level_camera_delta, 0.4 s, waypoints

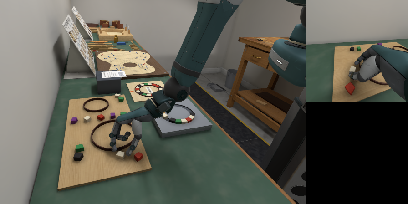R -67 395 387, -19 82 -54, -95 -2 31, 17, tips 15 25 124, 16 69 126, 6 43 73. Base. Camera 429, 3 51 86, 100 -6 0

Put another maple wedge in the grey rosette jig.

R499487497549454507501t500500500i500500500m500500501 B500500500
